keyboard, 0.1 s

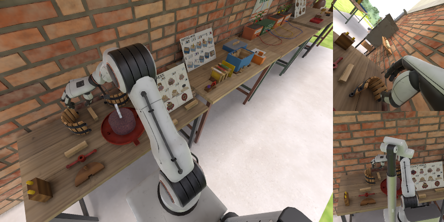R -504 608 545, -41 91 11, -86 -34 -39, 46, tips 22 33 176, 34 100 178, 9 100 178, -14 57 94, -30 56 84. Base. Camera 862, 0 77 63, 100 0 0

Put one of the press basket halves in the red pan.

> a25 f13 s3 i3 q3 l2 x1
